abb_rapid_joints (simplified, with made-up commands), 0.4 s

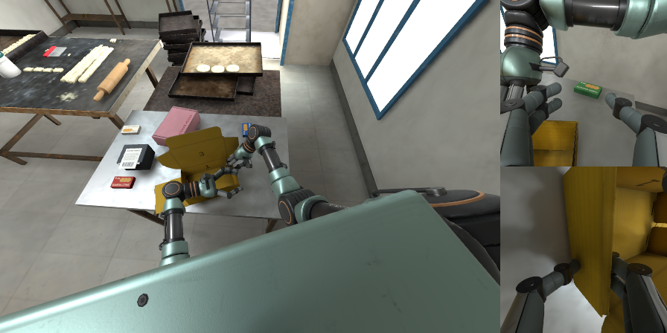R joints 21 -8 71 25 -92 -88, 526 -53 37, -2 53 -85, -3 85 53, 11, tips 0 -12 144, 12 16 146, -12 16 146. L joints -1 -9 86 72 -87 -5, 414 -48 125, 3 -98 -17, -100 -3 0, 58, tips 0 38 146, 12 -37 147, -12 -37 147. Torso joints 791. Base. Camera 117 -20 736, 49 -14 -86, -28 -96 0
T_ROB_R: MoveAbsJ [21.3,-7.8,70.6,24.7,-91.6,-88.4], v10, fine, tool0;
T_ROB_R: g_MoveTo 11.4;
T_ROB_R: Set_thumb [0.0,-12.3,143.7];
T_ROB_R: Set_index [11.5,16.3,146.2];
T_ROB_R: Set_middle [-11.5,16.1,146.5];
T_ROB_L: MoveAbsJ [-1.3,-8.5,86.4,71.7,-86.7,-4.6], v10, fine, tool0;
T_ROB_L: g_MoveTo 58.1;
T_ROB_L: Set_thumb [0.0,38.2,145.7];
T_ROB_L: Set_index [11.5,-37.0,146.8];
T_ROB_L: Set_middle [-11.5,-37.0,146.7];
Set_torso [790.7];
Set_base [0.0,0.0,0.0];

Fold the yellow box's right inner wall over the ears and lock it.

T_ROB_R: MoveAbsJ [21.4,-7.7,70.3,24.8,-91.4,-88.5], v10, fine, tool0;
T_ROB_R: g_MoveTo 0.0;
T_ROB_R: Set_thumb [0.0,-3.3,139.7];
T_ROB_R: Set_index [11.5,6.2,142.1];
T_ROB_R: Set_middle [-11.5,5.0,142.5];
T_ROB_L: MoveAbsJ [-1.1,-8.3,85.3,71.9,-86.4,-5.5], v20, fine, tool0;
T_ROB_L: g_MoveTo 59.4;
T_ROB_L: Set_thumb [0.0,38.7,145.7];
T_ROB_L: Set_index [11.5,-37.8,146.8];
T_ROB_L: Set_middle [-11.5,-37.8,146.7];
